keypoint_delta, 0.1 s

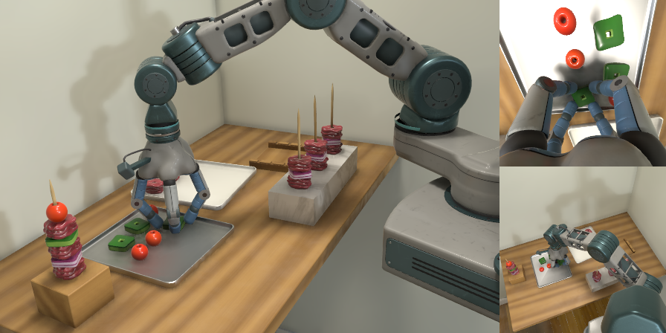R -166 485 887, 0 100 0, -19 0 98, 36, tips 0 -27 157, 29 0 157, 0 28 157, -27 0 157. Base. Camera 507, -2 40 92, 100 5 0

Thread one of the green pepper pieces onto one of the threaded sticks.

R500480500497500514503500486t500502499i497500499m500496499r505500498 B500500500
